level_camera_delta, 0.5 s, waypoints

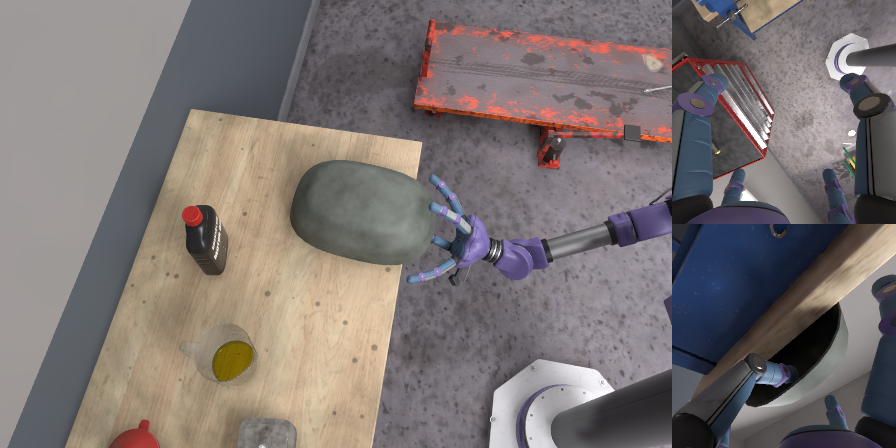R 141 1282 588, -93 -26 25, 25 -97 -6, 81, tips 0 13 161, 139 0 161, 0 114 177, -139 0 161. L 329 782 -534, 0 100 0, -10 0 100, 195, tips 0 110 179, 110 0 179, 0 -110 179, -110 0 179. Camera 2187, -4 91 42, 100 5 0

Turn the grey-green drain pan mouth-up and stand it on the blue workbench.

R499485500500500500502t500497505i500500500m500501500r500500500
